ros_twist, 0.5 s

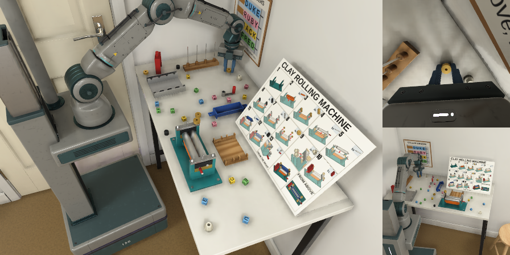R 708 7 16, 0 0 -100, 71 -71 0, 24. Camera 24 -932 796, 32 62 -72, 89 -46 0

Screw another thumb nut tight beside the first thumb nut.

twist: {linear: {x: -0.056, y: -0.042, z: 0.173}, angular: {x: 0.00, y: 0.00, z: 0.04}}
gripper: {position: 0.000}
